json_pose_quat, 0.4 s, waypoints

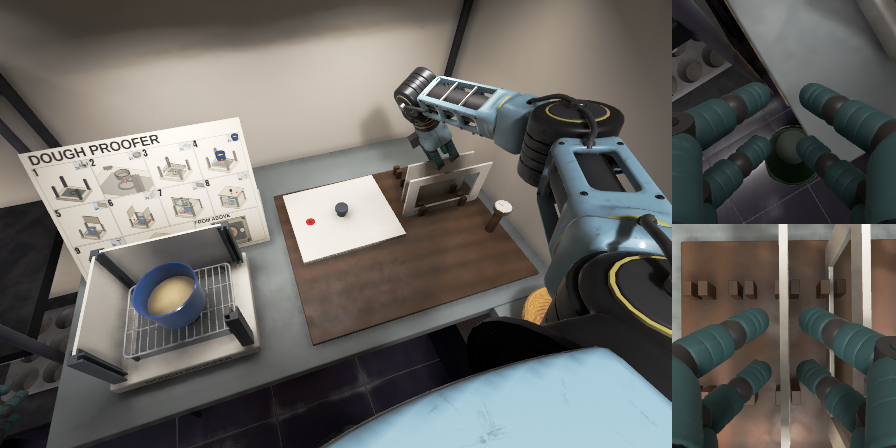R 506 -588 143, -13 -48 -87, -97 25 0, 16, tips 18 -16 131, 19 16 131, -19 16 131, -19 -16 131. L 461 362 90, 36 -33 -87, -71 -70 -3, 16, tips 19 16 131, 19 -16 131, -19 -16 131, -19 16 131. Base. Head -32 52. Camera 118 -40 659, 53 -32 -79, -52 -85 0
{"right": {"position": [0.506, -0.588, 0.143], "rotation": [0.205, 0.594, -0.762, 0.157], "gripper": 0.016, "thumb": [0.018, -0.016, 0.131], "index": [0.019, 0.016, 0.131], "middle": [-0.019, 0.016, 0.131], "ring": [-0.019, -0.016, 0.131]}, "left": {"position": [0.461, 0.362, 0.090], "rotation": [0.085, 0.891, -0.378, 0.239], "gripper": 0.016, "thumb": [0.019, 0.016, 0.131], "index": [0.019, -0.016, 0.131], "middle": [-0.019, -0.016, 0.131], "ring": [-0.019, 0.016, 0.131]}, "base": [0.000, 0.000, 0.000], "head": [-0.551, 0.901]}

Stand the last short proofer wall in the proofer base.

{"right": {"position": [0.506, -0.588, 0.131], "rotation": [0.205, 0.593, -0.762, 0.158], "thumb": [0.018, -0.016, 0.130], "index": [0.019, 0.016, 0.130], "middle": [-0.019, 0.016, 0.130], "ring": [-0.019, -0.017, 0.130]}, "left": {"rotation": [0.085, 0.890, -0.377, 0.239], "ring": [-0.019, 0.017, 0.131]}, "head": [-0.549, 0.901]}
